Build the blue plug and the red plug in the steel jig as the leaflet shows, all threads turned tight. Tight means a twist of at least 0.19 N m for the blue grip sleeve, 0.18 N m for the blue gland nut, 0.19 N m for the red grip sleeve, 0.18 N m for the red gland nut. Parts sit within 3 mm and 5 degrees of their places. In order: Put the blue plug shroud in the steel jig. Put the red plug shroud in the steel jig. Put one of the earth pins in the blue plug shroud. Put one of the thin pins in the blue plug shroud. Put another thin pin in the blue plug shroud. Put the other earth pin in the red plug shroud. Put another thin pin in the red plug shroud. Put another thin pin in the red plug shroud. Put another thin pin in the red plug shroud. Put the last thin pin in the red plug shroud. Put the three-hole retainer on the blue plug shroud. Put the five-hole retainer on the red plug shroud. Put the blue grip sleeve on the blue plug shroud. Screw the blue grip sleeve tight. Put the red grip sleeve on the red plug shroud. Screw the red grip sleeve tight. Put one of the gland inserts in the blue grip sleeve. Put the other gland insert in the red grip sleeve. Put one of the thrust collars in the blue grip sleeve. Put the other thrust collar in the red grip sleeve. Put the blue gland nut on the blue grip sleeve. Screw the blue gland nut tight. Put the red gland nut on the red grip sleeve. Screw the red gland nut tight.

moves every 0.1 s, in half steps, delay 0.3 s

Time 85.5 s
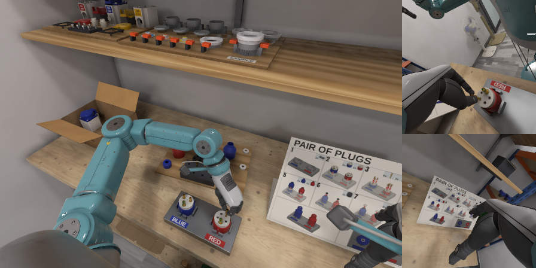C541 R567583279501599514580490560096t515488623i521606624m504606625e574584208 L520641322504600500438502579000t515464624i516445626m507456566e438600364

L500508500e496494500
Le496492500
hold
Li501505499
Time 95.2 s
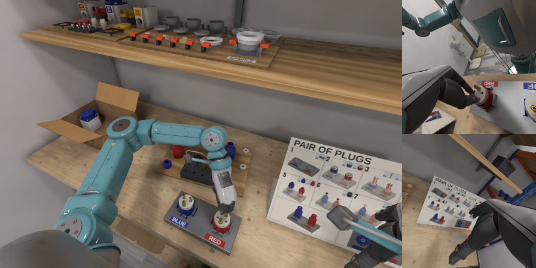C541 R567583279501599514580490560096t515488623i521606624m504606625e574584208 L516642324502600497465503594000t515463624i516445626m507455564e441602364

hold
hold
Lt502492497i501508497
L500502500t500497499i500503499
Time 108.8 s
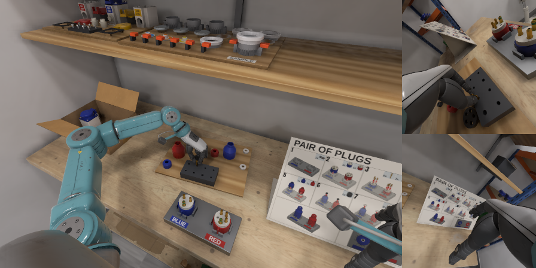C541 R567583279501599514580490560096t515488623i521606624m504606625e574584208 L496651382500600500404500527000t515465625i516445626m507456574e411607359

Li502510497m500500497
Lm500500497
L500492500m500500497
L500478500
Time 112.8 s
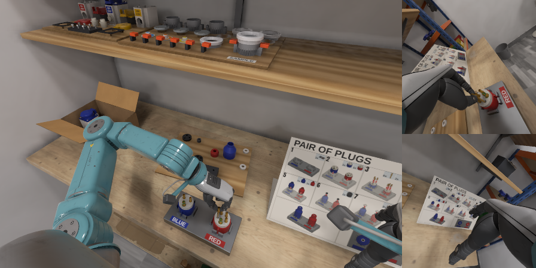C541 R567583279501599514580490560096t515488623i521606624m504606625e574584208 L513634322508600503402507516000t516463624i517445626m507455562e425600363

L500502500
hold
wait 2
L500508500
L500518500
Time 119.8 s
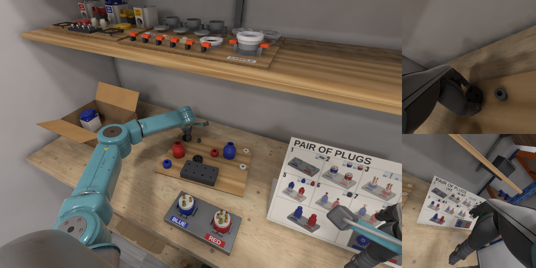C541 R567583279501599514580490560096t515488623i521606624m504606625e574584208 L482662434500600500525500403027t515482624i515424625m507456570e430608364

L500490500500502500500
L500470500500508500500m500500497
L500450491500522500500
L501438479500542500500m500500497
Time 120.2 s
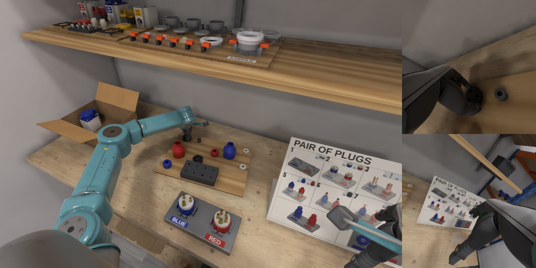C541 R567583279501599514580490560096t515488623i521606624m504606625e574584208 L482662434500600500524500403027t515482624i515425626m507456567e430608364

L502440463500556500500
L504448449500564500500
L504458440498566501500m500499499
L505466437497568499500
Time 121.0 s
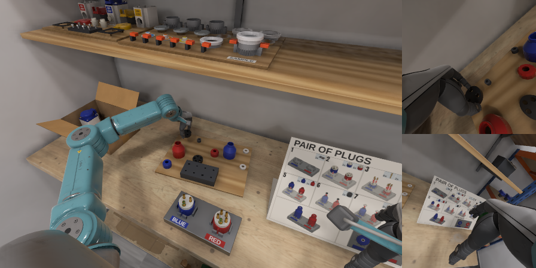C541 R567583279501599514580490560096t515488623i521606624m504606625e574584208 L483643416500600500451500413027t515482624i515425626m507455563e409606359

L505492439498568501500
L505492439497568499500
L505494439497568499500
L504494440498568501500
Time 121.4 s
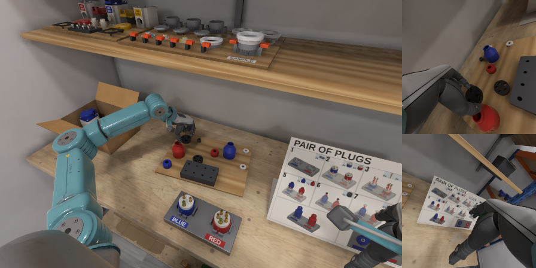C541 R567583279501599514580490560096t515488623i521606624m504606625e574584208 L484640403500600501416500446027t515482624i515425626m507455563e402606355

L504494440498566501500t500486497
L504494440498568501500
L504494442498568501500
L504494442500568500500
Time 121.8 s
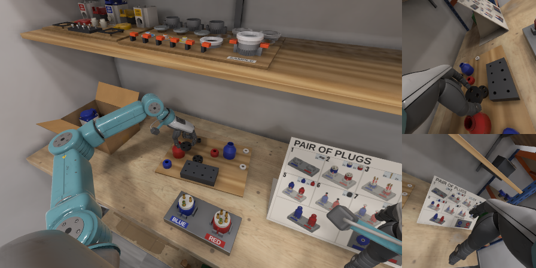C541 R567583279501599514580490560096t515488623i521606624m504606625e574584208 L484639391500600501400500492027t515482624i515425626m507455563e401606355

L506494441500566500500
L505494439498566501500
L504494440498568501500e528492515
L504492440498568501500
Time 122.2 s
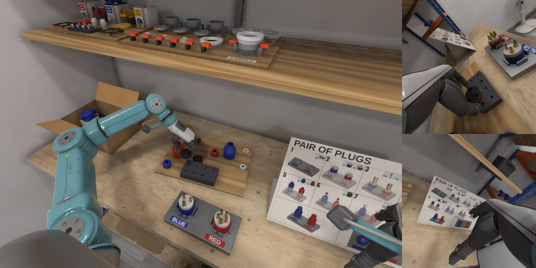C541 R567583279501599514580490560096t515488623i521606624m504606625e574584208 L485637378500600501408500540027t515482624i515424626m507455563e405606357

L504492437500566500500
L505494435500566500500
L505494435498568501500e537488515
L505494433498568501500e540486513
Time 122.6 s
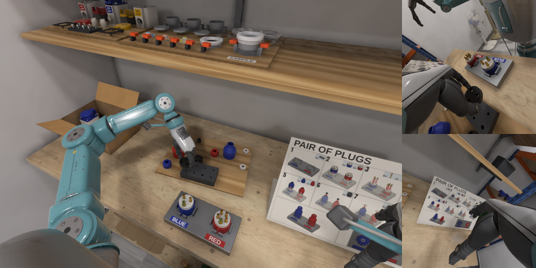C541 R566583279501599514580490560096t515488623i521606624m504606625e574584207 L486636365500600501438500578027t515482624i515424626m507455563e411605359

L505494430500566500500e542486513
L505498426500566500500e548490512
L506502428498562501500e550490511
L505508433498554501500
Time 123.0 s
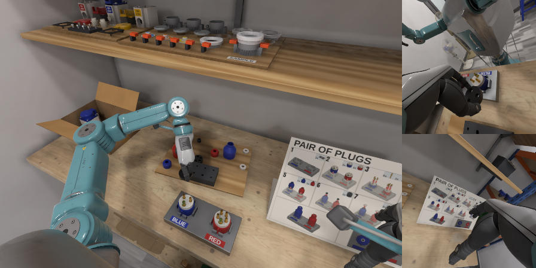C541 R567583279501599514580490560096t515488623i521606624m504606625e574584208 L487635351500600500483500598027t515482624i515424626m507455563e419602362

L504514449500542500500
L501520470500526500500
L500518487498512501500
L500510496498504501500
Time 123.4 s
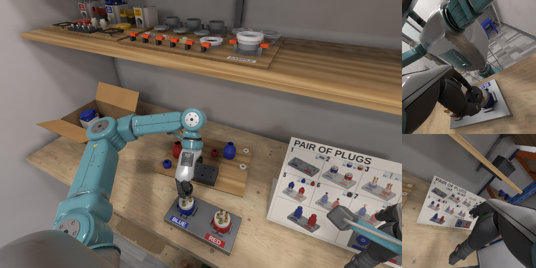C541 R567583279501599514580490560096t515488623i521606624m504606625e574584208 L488636337500600500522500597027t515482624i515424626m507455563e428601364

hold
hold
hold
hold
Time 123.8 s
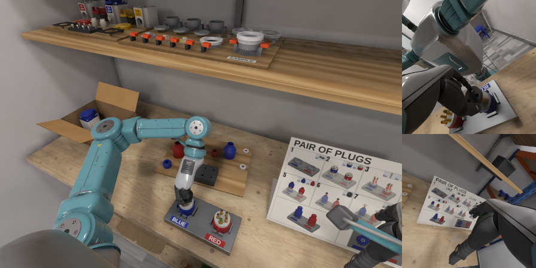C541 R567583279501599514580490560096t515488623i521606624m504606625e574584208 L488638335500600500528500596027t515482624i515424626m507455563e430602364

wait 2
L500500500500504500500
L499502503500508500500
L499504503500508500500
L500506500
L500506500
L500506500
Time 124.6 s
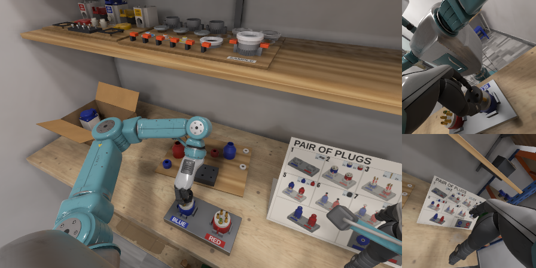C541 R567583279501599514580490560096t515488623i521606624m504606625e574584208 L487639336500600500531500595027t515482624i515424626m507455563e430602364

L500508500
L500510500
L500512500
L500512500
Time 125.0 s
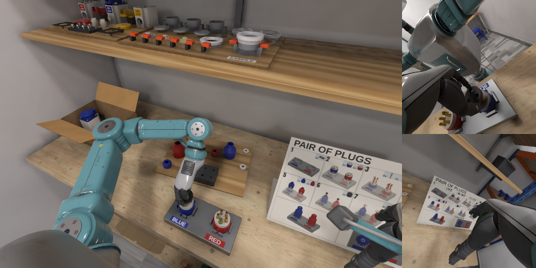C541 R567583279501599514580490560096t515488623i521606624m504606625e574584208 L488640336500600500532500595027t515482624i515424626m507455563e431602364

L500512500
L500510500
L500510500
L500512500
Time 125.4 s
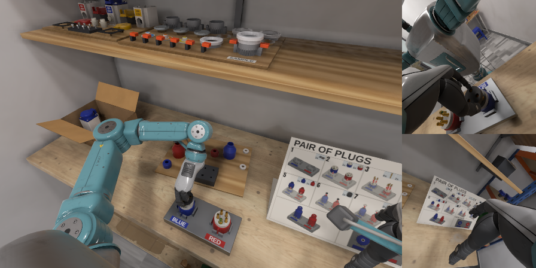C541 R567583279501599514580490560096t515488623i521606624m504606625e574584208 L488642336500600500532500595027t515482624i515424626m507455563e430603364

L500510500
hold
L500502500
hold
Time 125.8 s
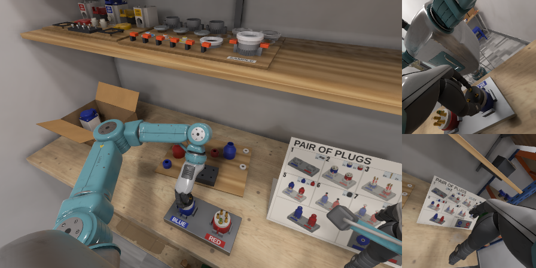C541 R567583279501599514580490560096t515488623i521606624m504606625e574584208 L487645336500600500532500595027t515482624i515424626m507455563e430604364

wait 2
Lt500489499i502512498
Lt500495499i501505499
Lt500501500i500499500
hold
L500500500t500501500i499498500
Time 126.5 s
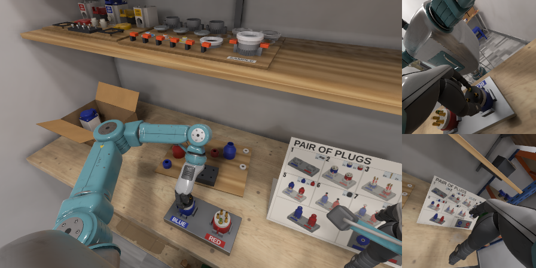C541 R567583279501599514580490560096t515488623i521606624m504606625e574584208 L487645336500600500532500595027t514482624i515425626m507455563e430604364

L501496502t500502500i500498500
L500480504500498500500t500504500i500495500m500500501
L502466513500492500500i500497500m500501503
L505468542500480500500t500505500i500496500m500501506
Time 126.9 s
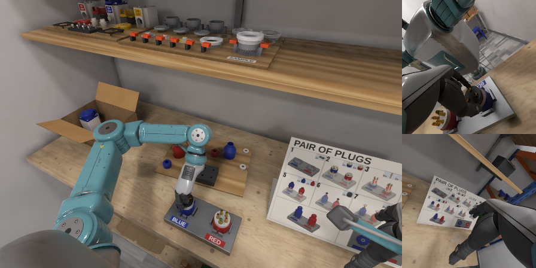C541 R567583279501599514580490560096t515488623i521606624m504606625e574584208 L487645336500600500532500595030t514484624i515422626m507455563e430604364

L509480572500466500500m500500506
L513494594500452500500t501502500m500500506e483496497
L513504603500444500500m500500505e483496497
L513510607503440501500m500501504
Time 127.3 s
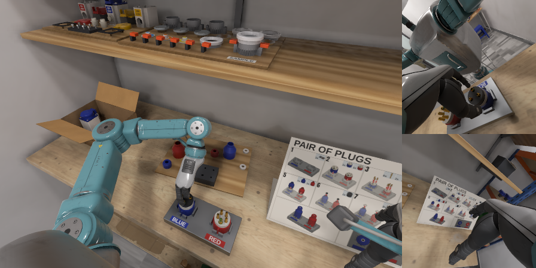C541 R567583279501599515580490560096t515488623i521606624m504606625e574584208 L488639342500600500522500597037t514489624i515417626m507456567e429603364

L515516606503438501500
L514518605502438499500
L514522605502438499500
L513526603502440499500
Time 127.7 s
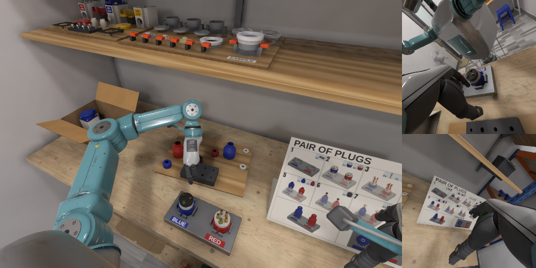C541 R567583279501599514580490560096t515488623i521606624m504606625e574584208 L491640363499600499482500598038t515490624i515417626m507457573e427603364

L516532599503444501500
L512540583503452501500
L511544562502464499500
L505538538502476499500
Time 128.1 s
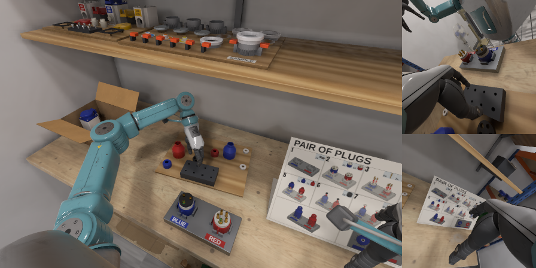C541 R567583279501599515580490560096t515488623i521606624m504606625e574584208 L495645385500600499442501581038t515490624i515417626m507457574e430604364

L504528518502486499500
L503516505502492499500
L500506500
hold
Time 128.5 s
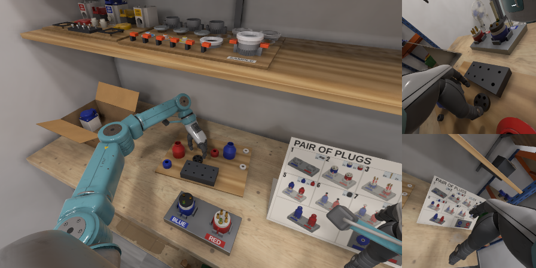C541 R567583279501599514580490560096t515488623i521606624m504606625e574584208 L496653396500600499424500565038t515490624i515417626m507457574e432607364

hold
hold
hold
hold
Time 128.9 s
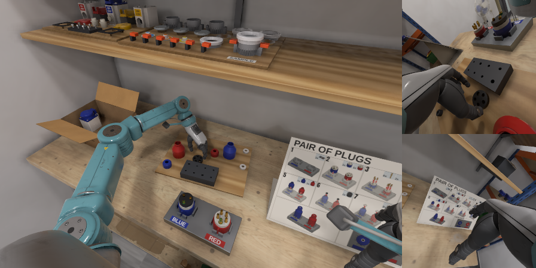C541 R567583279501599514580490560096t515488623i521606624m504606625e574584208 L496654396500600500423500564038t515490624i515417626m507457574e431607364

L500508500
L500518500
L500530500e503502501
L500534500t500497500i500502500
L500528500t500495500i500505500
L500522500t500495500
Lt500496500i500505500
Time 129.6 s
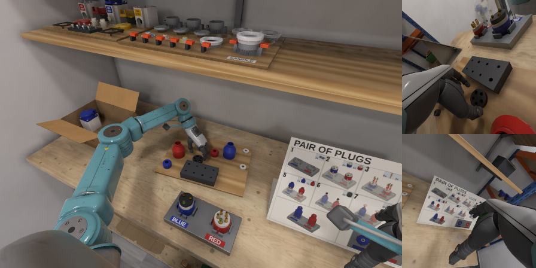C541 R567583279501599514580490560096t515488623i521606624m504606625e574584208 L496659396500600500423500564038t515490624i515417626m507457574e431608364

Lt500496500i500505500
L500500500i500506500
Lt500501500i500501500
Lt500495500i501505499
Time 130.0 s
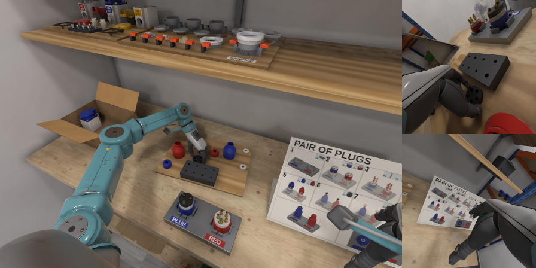C541 R567583279501599514580490560096t515488623i521606624m504606625e574584208 L496662396500600500423500564030t515485624i515422626m507457574e431609364

Lt500489499i501510498m500500497
Lt501486498i502512498
Lm500500497
Lt501486498i501513498m500500497
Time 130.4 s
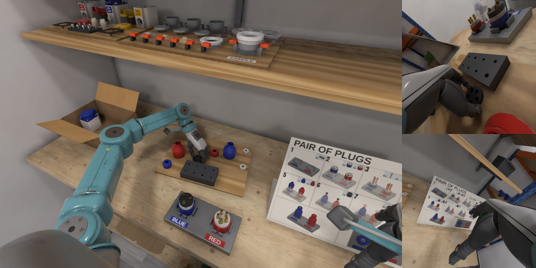C541 R567583279501599514580490560096t515488623i521606624m504606625e574584208 L496662396500600500423500564028t515484624i515425625m507457574e432609364

Lm500500497
Lm500500497
L499488498500502500500
L501468497500504500500m500500497
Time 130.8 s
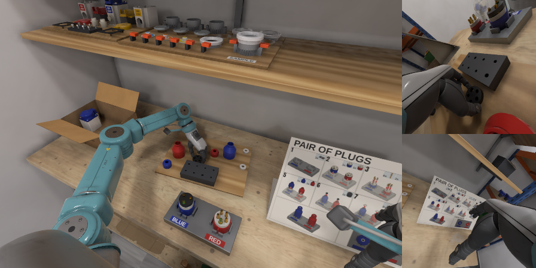C541 R567583279501599514580490560096t515488623i521606624m504606625e574584208 L496662396500600500423500564027t515483624i515425625m507457569e432609364

L504446482500512500500
L513432458500524500500
L519434435501532502500m500499498
L524446419501538502500
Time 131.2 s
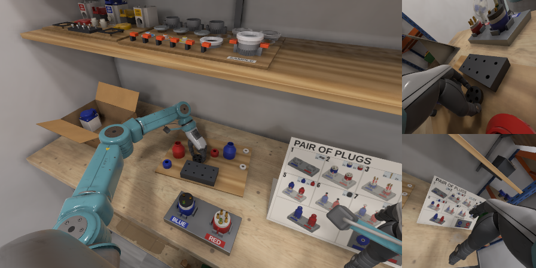C541 R567583279501599514580490560096t515488623i521606624m504606625e574584208 L497658396500600500424500565027t515483624i515425625m507457566e432607364

L525460411498540501500e506484499
L526470409497540499500e514486502
L525478411498538501500e518488500
L526482413500538500500
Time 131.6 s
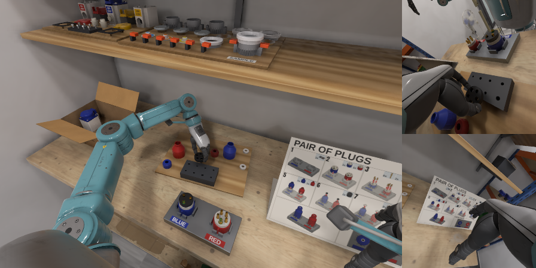C541 R567583279501599514580490560096t515488623i521606624m504606625e574584208 L501646381500600501442499582027t515483624i515425625m507456564e432604364

L524484414500540500500
L524486414498540501500
L526486413498540501500
L524486410497540499500e544488498
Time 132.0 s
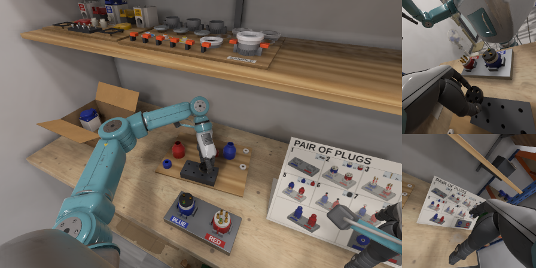C541 R566583279501599515580490560096t515488623i521606624m504606625e574584207 L506641363500600501468499595027t515483624i515425625m507456564e437602364

L527484406499540498500
L528486403500538500500
L529490405498536501500
L525496411498530501500
